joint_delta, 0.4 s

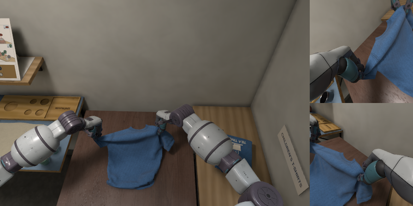R joints 87 63 -60 98 78 -58 24, 771 -325 170, -13 25 -96, 97 21 -8, 0, tips 22 48 154, 31 65 156, 5 58 153. L joints 92 31 -66 98 52 -74 32, 787 10 149, -8 4 -100, -88 47 9, 0, tips 20 -47 153, 31 -63 155, 6 -62 154. Torso joints 420. Base. Camera 55 -253 1218, 66 -5 -75, -10 -100 -2

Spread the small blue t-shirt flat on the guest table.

R514435487397492461486500t504535484i496474488m502492495 L509453492398520494464500t505466485i497523489m501510495 B500500500
